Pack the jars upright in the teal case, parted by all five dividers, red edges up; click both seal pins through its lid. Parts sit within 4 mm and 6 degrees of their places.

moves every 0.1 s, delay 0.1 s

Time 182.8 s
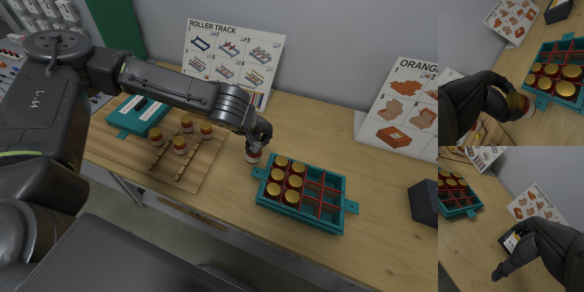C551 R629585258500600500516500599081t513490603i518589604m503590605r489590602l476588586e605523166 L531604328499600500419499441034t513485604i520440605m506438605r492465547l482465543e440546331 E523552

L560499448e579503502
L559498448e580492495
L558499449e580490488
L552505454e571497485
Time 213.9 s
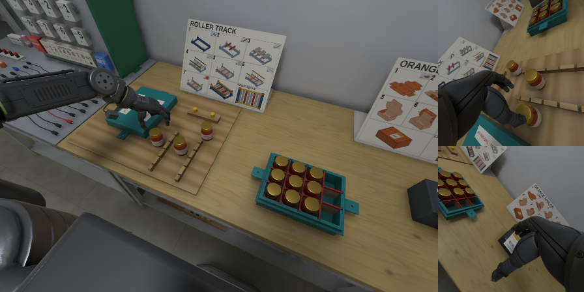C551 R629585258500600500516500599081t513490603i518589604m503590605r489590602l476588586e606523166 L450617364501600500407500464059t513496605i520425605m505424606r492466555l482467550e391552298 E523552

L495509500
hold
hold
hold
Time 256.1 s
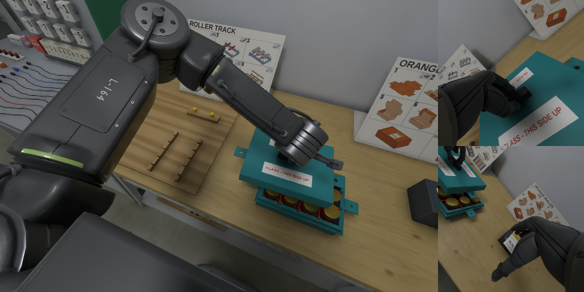C551 R629585258500600500516500599081t513490603i518589604m503590605r489590602l476588586e605523166 L555610324504600502461503408009t513472604i521451605m505451605r492464547l482465543e478535328 E523552

L532509469e537512486
L520513480500503499500e524512491
L509511490
hold
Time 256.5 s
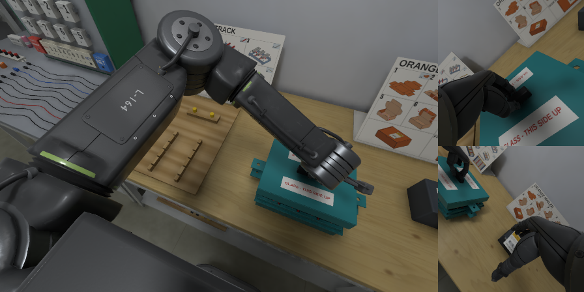C551 R629585258500600500516500599081t513490603i518589604m503590605r489590602l476588586e605523166 L565614314504600501457503410009t513472604i520451605m505451605r491464547l482465543e490538324 E523552

hold
hold
L499499499
hold
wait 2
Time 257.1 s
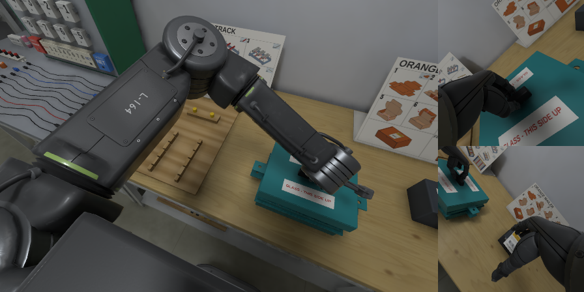C551 R629585258500600500516500599081t513490603i518589604m503590605r489590602l476588586e605523166 L566615314505600501456503410009t513472604i520451605m505451605r491464547l482465543e492539323 E523552

L497499500
hold
hold
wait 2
L498502500
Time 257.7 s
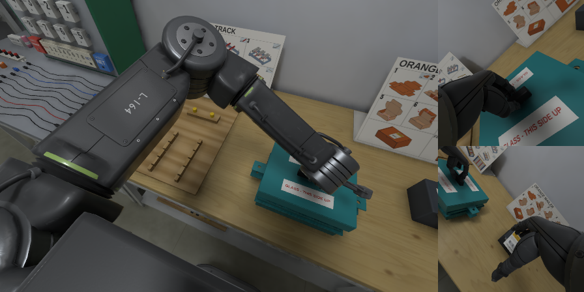C551 R629585258500600500516500599081t513490603i518589604m503590605r489590602l476588586e605523166 L566615314505600501456503410009t513472604i520451605m505451605r491464547l482465543e492540323 E523552

L497505500
L497509500
L498510499
L499510499
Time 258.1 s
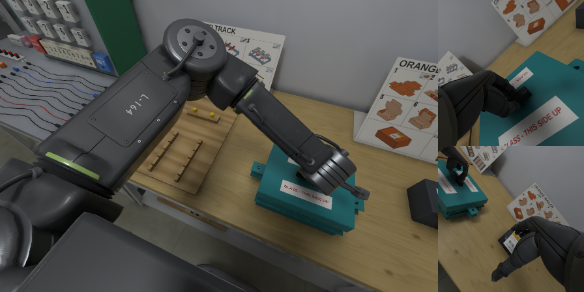C551 R629585258500600500516500599081t513490603i518589604m503590605r489590602l476588586e605523166 L565617314505600501456503410009t513472604i520451605m505451605r491464547l482465543e492541323 E523552

L499509499
L499508499
L498508499
L498507499
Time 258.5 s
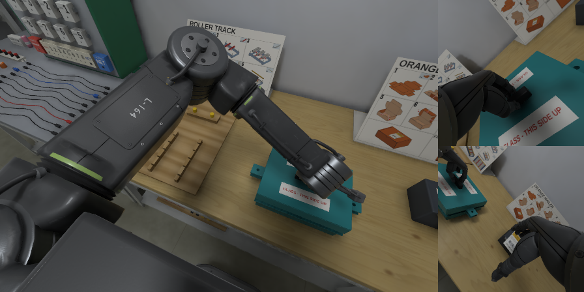C551 R629585258500600500516500599081t513490603i518589604m503590605r489590602l476588586e605523166 L566620314505600501456503410009t513472604i520451605m505451605r491464547l482465543e492543323 E523552

L498506499
hold
L499501500t507454464i493530482
hold
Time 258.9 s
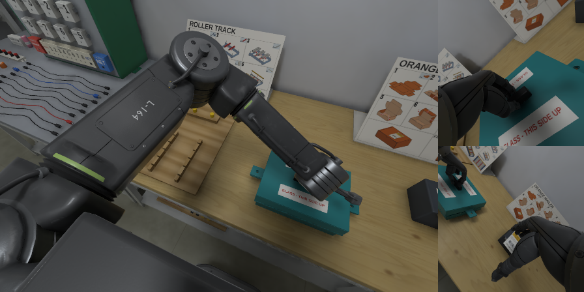C551 R629585258500600500516500599081t513490603i518589604m503590605r489590602l476588586e605523166 L565623314505600501456503410009t513472604i520451605m505451605r491464547l482465543e493545323 E523552

L499499500
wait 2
L499500499t502471487i497516493m499515492
Lt501500500i500501500m500501500
Lt500501500i500499500m500499500
L498500499500501500500t500501500i499498500m500498500
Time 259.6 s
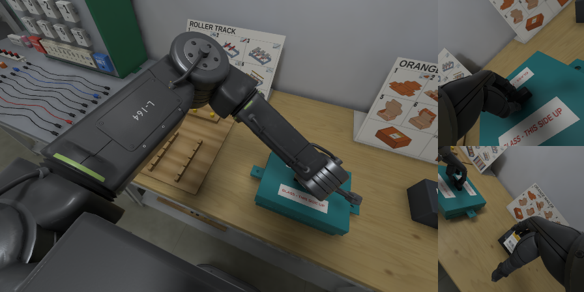C551 R629585258500600500516500599081t513490603i518589604m503590605r489590602l476588586e605523166 L566623314505600501456503410012t514475604i522450606m505450606r491464547l482465543e493545323 E523552

Lt500501499i499498499m500498499
Lt500501499i499498499m500498499
Lt499507500i500492500m500492500r500502502l500500502
L499497500t499511500i499487500m500488500r500501503l500501503
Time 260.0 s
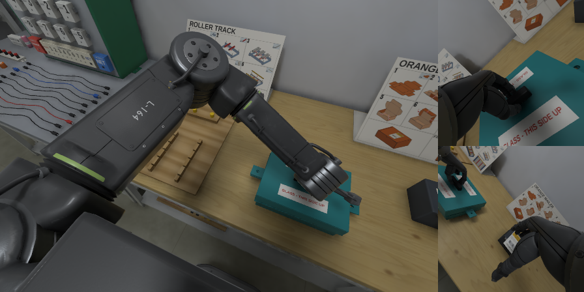C551 R629585258500600500516500599081t513490603i518589604m503590605r489590602l476588586e605523166 L565623314505600501456503410016t514476604i520448605m505448605r491464547l482465543e492545323 E523552

L497488503t499509501i500489500r500502506l500502505e498490500
L495478509500502500500
L487475524500505500500r500500503l500500503
L479478540500509501500r500500502l501500501
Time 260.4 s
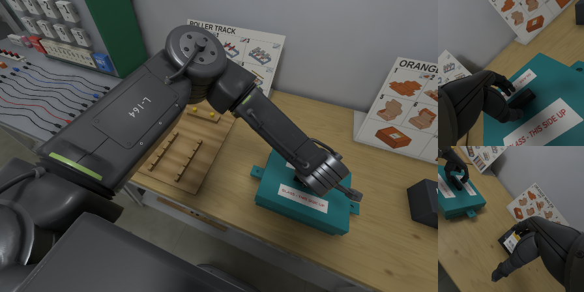C551 R629585258500600500516500599081t513490603i518589604m503590605r489590602l476588586e605523166 L565619315505600501455503411037t512486605i520436605m505436605r491466553l481467548e491543324 E523552

L471486556500511501500l501500501e445496520
L466492565500513501500t500499500r500500502l501500501e441502519
L463497569500514501500l500500501e440505516
L461498569500514501500l500500501e444501511
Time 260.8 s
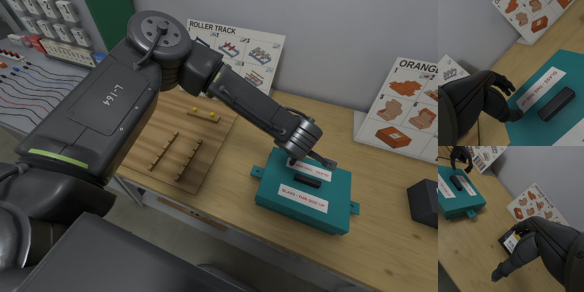C551 R629585258500600500516500599081t513490603i518589604m503590605r489590602l476588586e605523166 L557615332504600500445502417038t512486605i520435605m505436605r491466555l482467549e478540329 E523552

L459499568500514501500e450499507
L457498567501513501500e454495503
L454499566501512501500
L452499564501512501500
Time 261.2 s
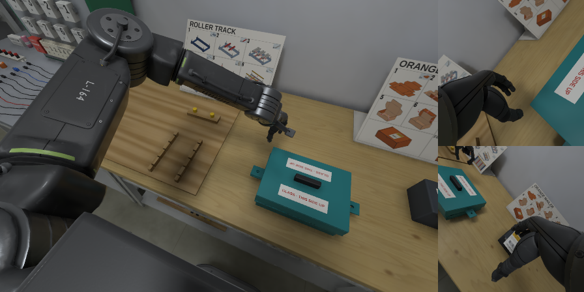C551 R629585258500600500516500599081t513490603i518589604m503590605r489590602l476588586e605523166 L546615352502600500433501426037t512485605i520435605m505436605r491466555l482467550e462539332 E523552

L449498562501511501500
L447498559501510501500e463512499
L443498556501508500500e463514498
L439500552500507500500
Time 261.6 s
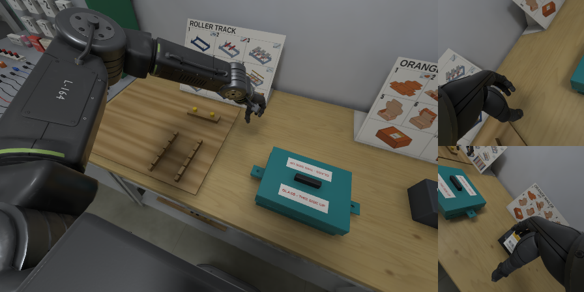C551 R629585257500600500516500599081t513490603i518589604m503590605r489590602l476588586e605523165 L531614372501600500425500434037t512485605i520435605m505436605r491466555l482467550e450539332 E523552

L436500549501506500500
L434501546501505501500
L434505544501505501500
L437511540501504501500
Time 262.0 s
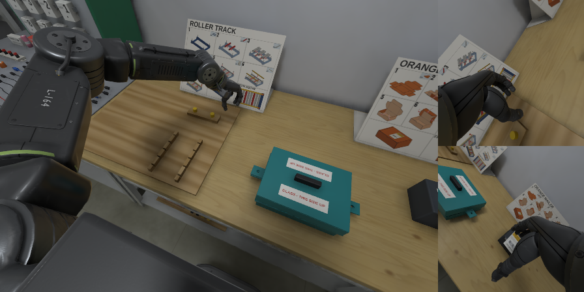C551 R629585257500600500516500599081t513490603i518589604m503590605r489590602l476588586e605523165 L513615387500600500421500438037t512485605i520435605m505436605r491466555l482467550e439545331 E523552

L451525531
L467537520501502500500e500528499
L483540509
L492534504
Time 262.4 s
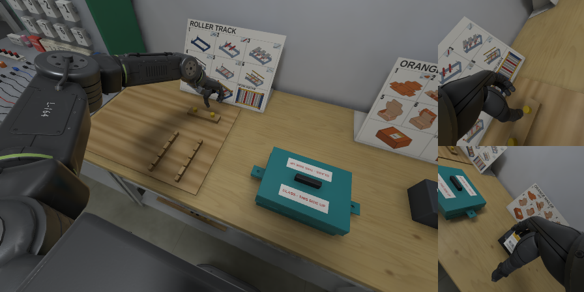C551 R629585257500600500516500599081t513490603i518589604m503590605r489590602l476588586e606523165 L499622397500600500419500441037t512485605i520435605m505436605r491466555l482467550e434554330 E523552

L497522501
hold
hold
hold
